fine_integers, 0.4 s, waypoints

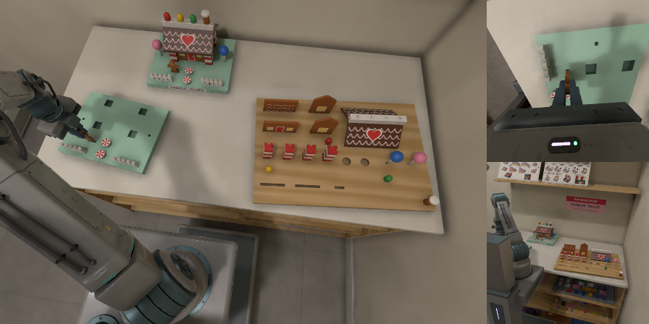R 428 400 85, 0 0 -100, 99 -14 0, 7. Base. Camera 144 -149 797, 34 5 -94, 13 -99 0
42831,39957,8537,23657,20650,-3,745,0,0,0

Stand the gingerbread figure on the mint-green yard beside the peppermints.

42788,39947,8397,23650,20660,1,0,3,1,2
